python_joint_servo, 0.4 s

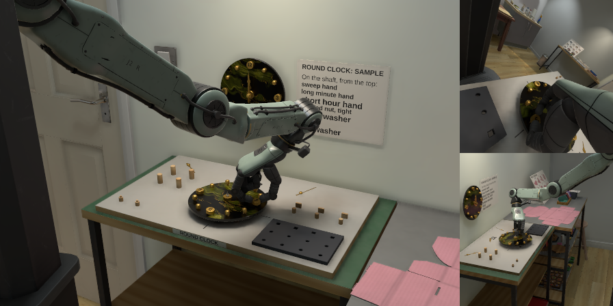R joints 35 45 36 25 -108 -135, 565 -255 906, 0 0 -100, -22 98 0, 7, tips 23 37 129, 24 72 130, 8 54 75, -13 51 67. Torso joints 768. Base. Camera -572 -467 1517, 90 22 -38, 23 -97 -2
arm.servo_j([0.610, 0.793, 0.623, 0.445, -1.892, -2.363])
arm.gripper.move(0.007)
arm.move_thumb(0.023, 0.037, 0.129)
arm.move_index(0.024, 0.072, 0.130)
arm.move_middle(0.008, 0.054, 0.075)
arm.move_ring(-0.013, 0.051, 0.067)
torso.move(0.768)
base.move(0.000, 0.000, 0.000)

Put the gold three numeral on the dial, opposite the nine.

arm.servo_j([0.609, 0.807, 0.577, 0.439, -1.864, -2.381])
arm.gripper.move(0.000)
arm.move_thumb(0.023, 0.041, 0.127)
arm.move_index(0.025, 0.068, 0.128)
arm.move_middle(0.008, 0.053, 0.076)
arm.move_ring(-0.013, 0.051, 0.068)
